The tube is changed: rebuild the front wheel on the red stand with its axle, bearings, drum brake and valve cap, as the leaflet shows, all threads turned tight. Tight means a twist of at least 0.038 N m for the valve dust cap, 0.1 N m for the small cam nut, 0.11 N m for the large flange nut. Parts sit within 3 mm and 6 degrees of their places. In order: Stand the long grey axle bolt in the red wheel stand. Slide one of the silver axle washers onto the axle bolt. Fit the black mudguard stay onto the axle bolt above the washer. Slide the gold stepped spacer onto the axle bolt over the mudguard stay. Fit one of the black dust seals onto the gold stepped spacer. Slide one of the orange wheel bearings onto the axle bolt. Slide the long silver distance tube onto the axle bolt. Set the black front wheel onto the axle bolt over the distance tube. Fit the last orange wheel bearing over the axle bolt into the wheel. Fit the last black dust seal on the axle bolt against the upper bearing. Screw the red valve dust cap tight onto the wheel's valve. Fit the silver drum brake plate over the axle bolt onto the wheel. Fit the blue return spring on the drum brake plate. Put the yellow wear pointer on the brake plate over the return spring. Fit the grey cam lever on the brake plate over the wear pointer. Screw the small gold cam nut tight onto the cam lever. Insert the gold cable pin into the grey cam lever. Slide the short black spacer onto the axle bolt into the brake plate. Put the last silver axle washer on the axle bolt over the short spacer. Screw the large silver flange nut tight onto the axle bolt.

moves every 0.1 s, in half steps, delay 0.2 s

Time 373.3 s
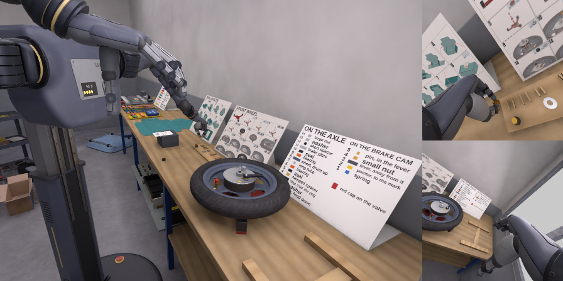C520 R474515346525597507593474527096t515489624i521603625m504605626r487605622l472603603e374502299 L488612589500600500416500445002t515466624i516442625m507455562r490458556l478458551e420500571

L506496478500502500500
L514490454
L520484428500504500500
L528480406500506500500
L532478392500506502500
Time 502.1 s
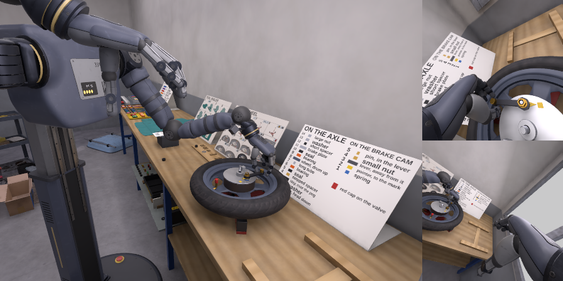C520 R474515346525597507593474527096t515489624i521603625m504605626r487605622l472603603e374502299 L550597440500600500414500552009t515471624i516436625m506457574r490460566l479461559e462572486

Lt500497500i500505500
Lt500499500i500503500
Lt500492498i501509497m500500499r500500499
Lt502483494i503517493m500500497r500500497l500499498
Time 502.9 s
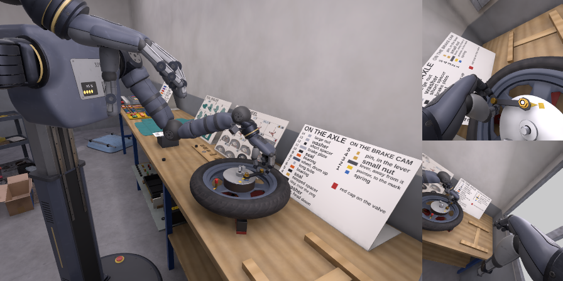C520 R474515346525597507593474527096t515489624i521603625m504605626r487605622l472603603e374502299 L550597440500600500414500552003t515467623i516441625m506457572r490460563l479461556e462572486

L494500500t501490497i500511496m500500497r500500497l500500498
L494500500t502487496i501514495m500500497r500499497l500500498
L494500500500502502500t502485495i502517494m500500497l500499498
L494500500t503483494i503520492m500500497r500499498l500499498
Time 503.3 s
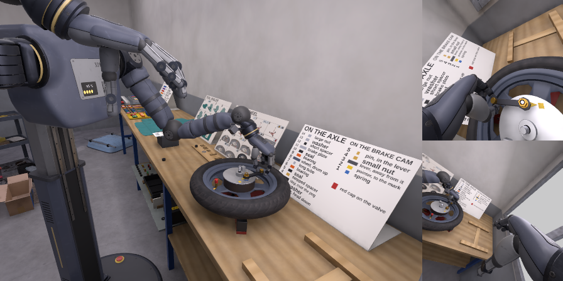C520 R474515346525597507593474527096t515489624i521603625m504605626r487605622l472603603e374502299 L550597440500600500414500552003t514466623i516440625m506456567r490460558l479460553e462573486

Lt504481493i504523491m500500497r500499498
L494502498500500500500t504479492i505525489l500499499
Lm500499498r499499499
Lr499498499l500499499
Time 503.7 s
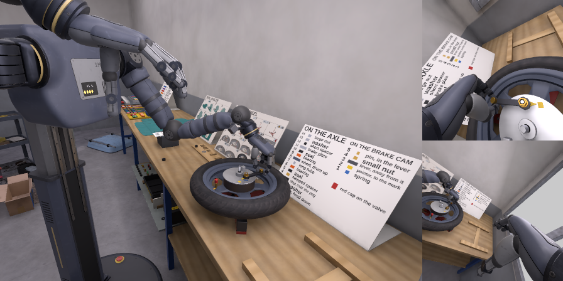C520 R474515346525597507593474527096t515489624i521603625m504605626r487605622l472603603e374502299 L550597440500600500415500552002t514465623i515440625m506456564r490459556l478459551e461573486

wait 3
L492502500
hold
L492502500
L494500500
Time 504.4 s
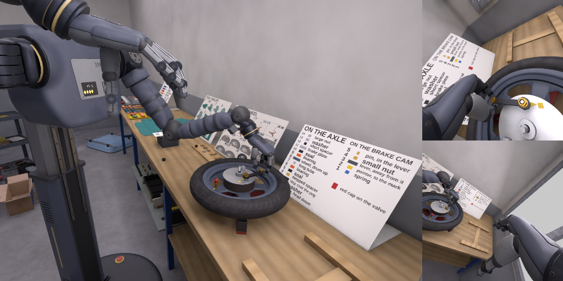C520 R474515346525597507593474527096t515489624i521603625m504605626r487605622l472603603e374502299 L549597440500600500415500552003t514465623i515440625m506455563r490457556l478458551e461573486

hold
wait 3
L498500500
L500500500
L504500498
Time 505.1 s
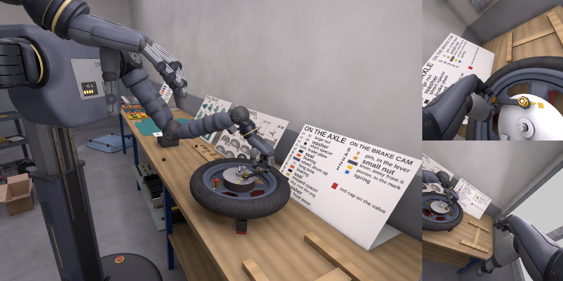C520 R474515346525597507593474527096t515489624i521603625m504605626r487605622l472603603e374502299 L549597440500600500415500552003t515465623i515440625m506455563r490457556l478458551e461573486

L504500498
Lt504482494i504521492
Lt503489497i502513496
Lt502492498i501510497
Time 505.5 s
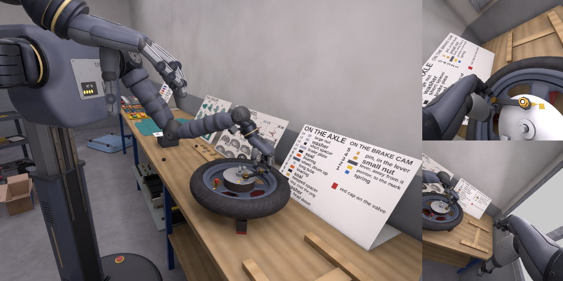C520 R474515346525597507593474527096t515489624i521603625m504605626r487605622l472603603e374502299 L550597440499600500415500552003t515466623i516440625m506455563r490457556l478458551e462572486

L500500500
hold
hold
hold
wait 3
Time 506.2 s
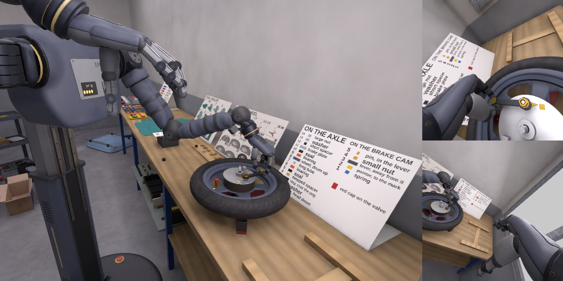C520 R474515346525597507593474527096t515489624i521603625m504605626r487605622l472603603e374502299 L550597440499600500415500552004t516467624i516440625m506455563r490457556l478458551e462572486

hold
hold
L500500500
L502500498
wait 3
L500498502
L502498504
L504500504
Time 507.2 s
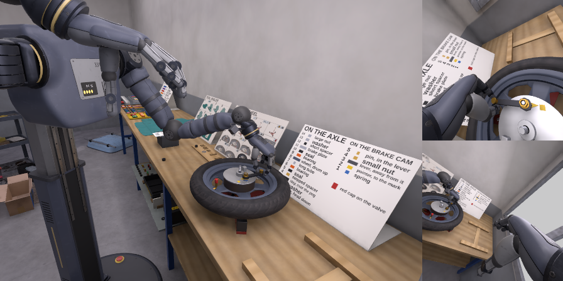C520 R474515346525597507593474527096t515489624i521603625m504605626r487605622l472603603e374502299 L550597440499600500415500552004t516467624i516441625m506455563r490457556l478458551e462572486

L504500502
hold
hold
hold
L498500500
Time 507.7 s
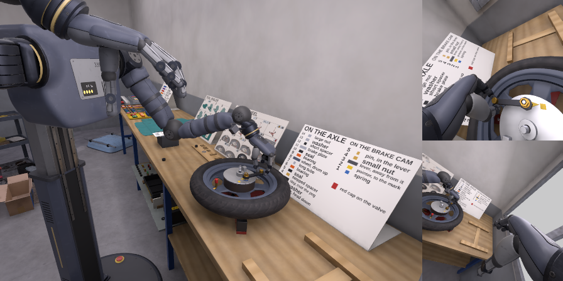C520 R474515346525597507593474527096t515489624i521603625m504605626r487605622l472603603e374502299 L550597440499600500415500552004t516468624i516441625m506455563r490457556l478458551e462572486

L496500500t500492498i501506498
Lt500497499i500502499
Lt500501500i500499500
Lt500503500i500499500
Lt501503500i500497500
Lt500504500i499496500
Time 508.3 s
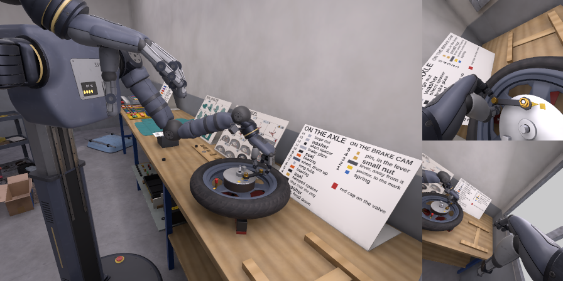C520 R474515346525597507593474527096t515489624i521603625m504605626r487605622l472603603e374502299 L550597440500600500415500552008t516470624i516439625m506455563r490457556l478458551e462572486

Lt499504500i499494500m500501505r500502504l500501504
Lm500501504r500501504l500501503
Lm500501508r500502507l501502505
Li500499500l500500503
L500496500m500499504r500500504l500499503
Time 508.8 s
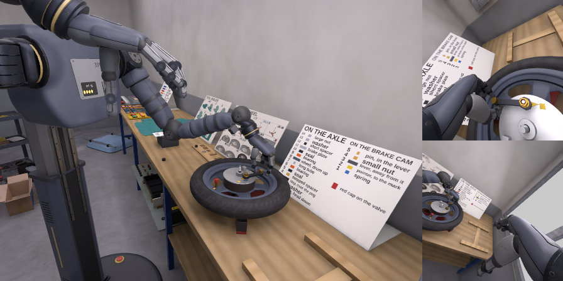C520 R474515346525597507593474527096t515489624i521603625m504605626r487605622l472603603e374502299 L550597440499600500415500552014t515474624i515433625m506457568r490459560l478460554e462572486

L500480502m500500502r500500502l500500502
L500464502t499497500i500504500m500500503r500500503l501501503
L500472502t500494499i501506499m500500502r500501501
L500490500t500497500i500503500r500500501
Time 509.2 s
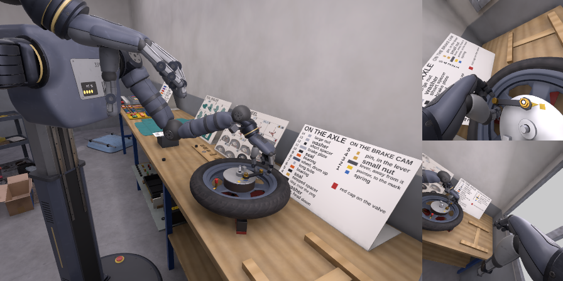C520 R474515346525597507593474527096t515489624i521603625m504605626r487605622l472603603e374502299 L550594440499600500415500552015t515474624i515432625m506457572r490459564l478460558e463572486

Lt501494499i501506499
Lt501487496i502513496m500500497r500500497l500500498
Lt500499500i500502500m500499500r501500500l501500500
Lt499506502i498494502m500500501r500500501
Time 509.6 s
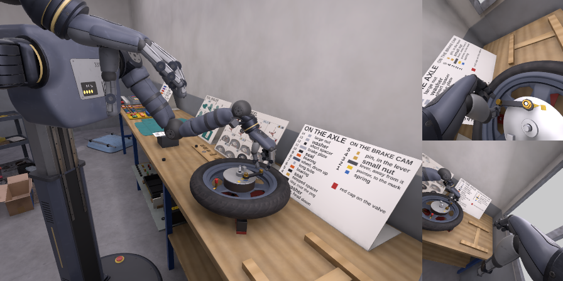C520 R474515346525597507593474527096t515489624i521603625m504605626r487605622l472603603e374502299 L550591440499600500415500552005t516468623i516439625m506457574r490460566l478461559e463571486

Ll500500501e496502492
L498500500i499496501
hold
hold
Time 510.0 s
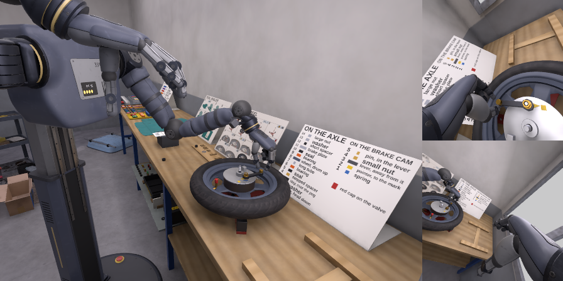C520 R474515346525597507593474527096t515489624i521603625m504605626r487605622l472603603e374502299 L550591440499600499415500552008t515470625i515437626m506457574r490460566l479461559e463572485

hold
hold
hold
L500500502
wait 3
L500484500
L500466500
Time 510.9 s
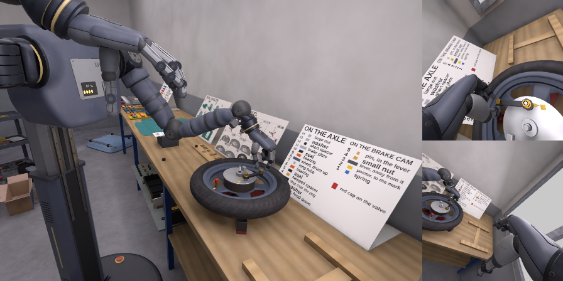C520 R474515346525597507593474527096t515489624i521603625m504605626r487605622l472603603e374502299 L550592440499600500415500552009t515471625i515437626m506457574r490460566l478461559e463572485

L502452502498500500500
L500450502
L500456500e514488488
L500464500e512490488
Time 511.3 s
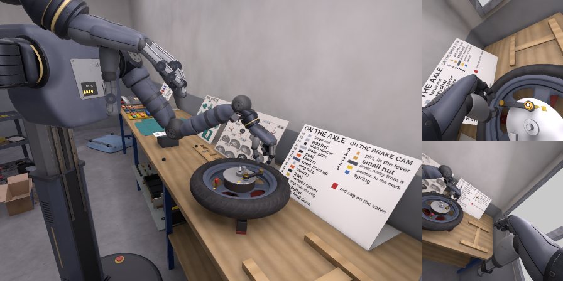C520 R474515346525597507593474527096t515489624i521603625m504605626r487605622l472603603e374502299 L550584441500600499415500552009t515471625i515437626m506457574r490460566l478461559e466569484

L500480500e508494494
hold
hold
hold
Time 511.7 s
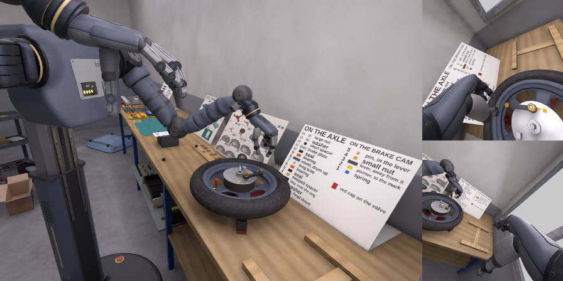C520 R474515346525597507593474527096t515489624i521603625m504605626r487605622l472603603e374502299 L550578441499600499415500552009t515471625i515437626m506457574r490460566l478461559e467568483

hold
hold
L498500498
hold
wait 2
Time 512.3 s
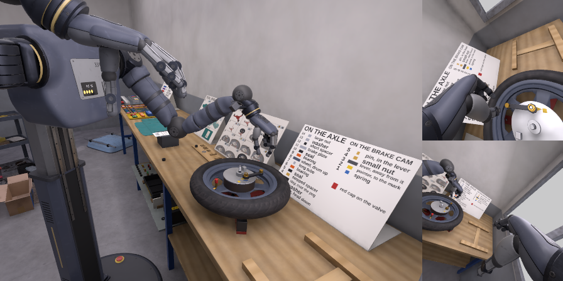C520 R474515346525597507593474527096t515489624i521603625m504605626r487605622l472603603e374502299 L550578440499600499415500552009t515471625i515437626m506457574r490460566l478461559e467568483

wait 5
L502500502
hold
hold
hold
L498500502
hold
hold
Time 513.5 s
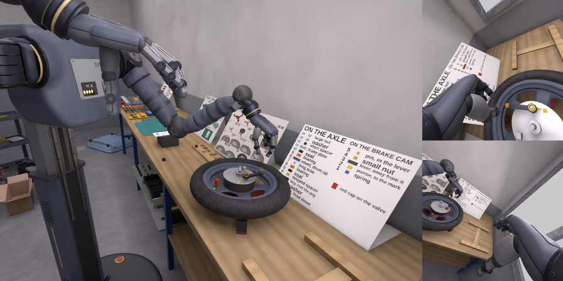C520 R474515346525597507593474527096t515489624i521603625m504605626r487605622l472603603e374502299 L550578441499600499415500552009t515471625i515437626m506457574r490460566l478461559e467568483

hold
L500498498
L502496490496504498500
L504490474492508494500
L506482456488514492500e506494496
L508474436484520488500e512490498
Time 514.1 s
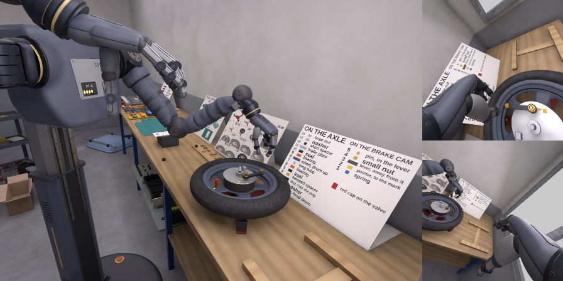C520 R474515346525597507593474527096t515489624i521603625m504605626r487605622l472603603e374502299 L550577439501600497416502554009t515471625i515437626m506457574r490460566l478461559e467568482

L508468422478524484500e514488496
L506456408472528482500e514488494
L500446396468530480500e516484492
L494434388462530478500e518482492
